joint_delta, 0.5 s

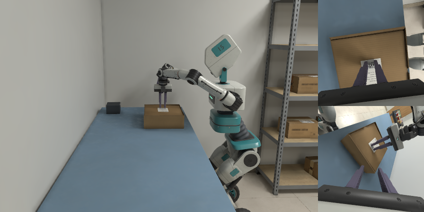R joints 105 66 -83 83 -45 79 -113, 519 -252 197, 23 76 -61, 60 38 70, 51. L joints 124 -1 -114 61 -46 83 -35, 502 -43 110, 0 -10 -99, -100 -2 0, 23. Torso joints 198. Base. Camera 568 2005 611, -2 -97 -24, -100 2 0

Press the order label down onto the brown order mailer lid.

R499499500498500500499500 L491499497506495489504500 B500500500
